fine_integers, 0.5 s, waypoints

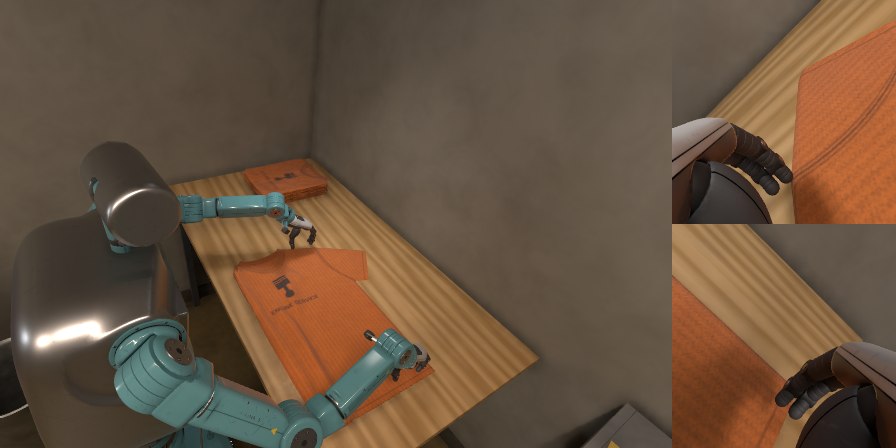R 643 -302 852, 0 0 -100, 100 1 0, 59, tips 15 10 124, 21 84 125, 4 84 125. L 642 309 853, 0 0 -100, -100 0 0, 59, tips 15 -10 124, 21 -84 126, 4 -84 125. Base. Camera 76 -666 1788, 48 65 -59, 84 -53 10
64331,-30219,85230,-22114,-22253,3,5931,1478,982,12431,2145,8424,12536,393,8401,12516,64220,30904,85317,22244,-22174,-39,5900,1496,-991,12439,2135,-8371,12555,404,-8410,12526,0,0,0

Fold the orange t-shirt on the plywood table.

64597,-30311,81627,-22275,-22197,-24,5971,1492,950,12432,2140,8443,12537,398,8461,12518,64452,30970,81578,22304,-22239,69,5928,1507,-958,12440,2131,-8391,12556,409,-8392,12528,0,19,-1
